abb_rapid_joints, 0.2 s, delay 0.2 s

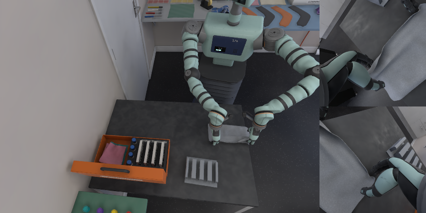R joints 77 3 -42 40 70 -95 56, 590 36 32, -37 -11 -92, 89 25 -38, 44, tips 13 11 104, 18 67 106, 3 68 105. L joints 86 58 -95 91 98 -69 84, 531 218 33, -39 -6 -92, -91 -13 40, 44, tips 13 -11 105, 18 -68 105, 3 -68 105. Torso joints 243. Base. Camera 1122 -37 1010, -54 -25 -80, -31 95 -8
T_ROB_R: MoveAbsJ [76.6,2.9,-42.1,40.2,69.9,-94.5,55.7], vmax, fine, tool0;
T_ROB_R: g_MoveTo 44.2;
T_ROB_R: Set_thumb [12.9,11.0,104.4];
T_ROB_R: Set_index [17.8,67.5,105.6];
T_ROB_R: Set_middle [3.1,68.1,105.4];
T_ROB_L: MoveAbsJ [85.9,58.1,-94.5,91.2,97.7,-68.5,83.8], vmax, fine, tool0;
T_ROB_L: g_MoveTo 44.3;
T_ROB_L: Set_thumb [12.8,-10.7,104.7];
T_ROB_L: Set_index [17.9,-67.6,105.3];
T_ROB_L: Set_middle [3.2,-67.6,105.3];
Set_torso [243.4];
Set_base [0.0,0.0,0.0];

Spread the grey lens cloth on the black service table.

T_ROB_R: MoveAbsJ [76.1,3.4,-42.1,42.0,69.8,-95.2,56.6], vmax, fine, tool0;
T_ROB_R: g_MoveTo 44.3;
T_ROB_R: Set_thumb [12.7,10.2,104.6];
T_ROB_R: Set_index [18.1,68.2,105.6];
T_ROB_R: Set_middle [3.0,68.3,105.5];
T_ROB_L: MoveAbsJ [86.1,58.3,-94.5,91.2,98.0,-68.7,83.8], vmax, fine, tool0;
T_ROB_L: g_MoveTo 44.4;
T_ROB_L: Set_thumb [13.1,-10.0,103.8];
T_ROB_L: Set_index [17.9,-67.5,105.3];
T_ROB_L: Set_middle [3.2,-68.4,104.7];
Set_base [-0.1,0.1,0.0];
